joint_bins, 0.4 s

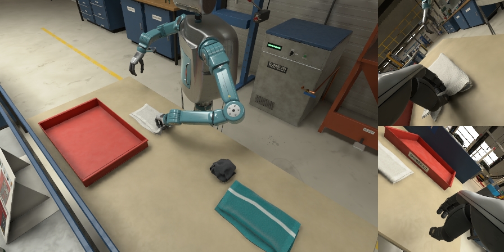R joints 36 65 -43 135 47 -67 36, 402 -226 952, 0 0 -100, 90 43 0, 35, tips 15 22 124, 21 72 126, 4 72 125. L joints -8 59 -15 117 86 -43 -51, 339 242 835, 9 -18 -98, -44 88 -20, 7, tips 16 -38 122, 21 -60 124, 4 -62 124. Torso joints 335. Base. Camera 467 1161 1675, -22 -71 -67, -96 29 1

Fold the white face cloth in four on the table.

128 128 128 128 128 128 128 94 128 128 128 128 128 128 128 128 128 126 129 130 130 129 130 128 0 128 126 128 128 129 127 128 129 128 128 128 128 128
